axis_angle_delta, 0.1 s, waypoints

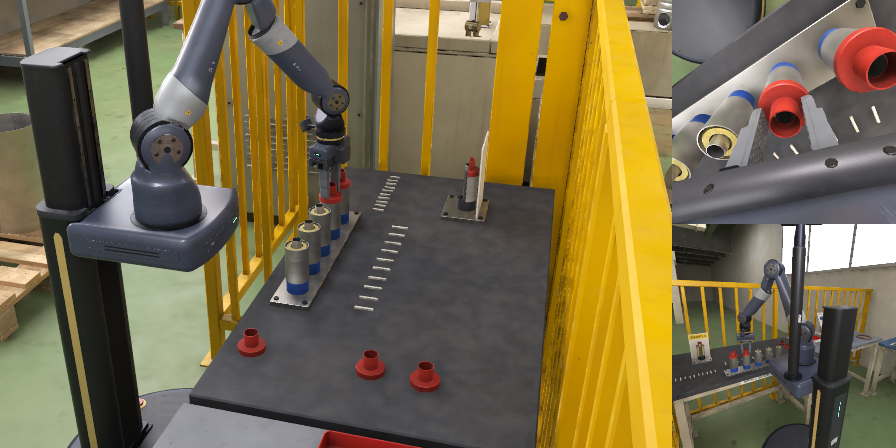R 360 232 135, 0 0 -100, 26 96 0, 36. Base. Camera 813 -1412 908, -23 86 -45, 97 26 0

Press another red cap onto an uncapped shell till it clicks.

position: 0.0 0.0 1.5; rotation: 0.70 0.53 0.48 0.2
base: 0.0 0.0 0.0
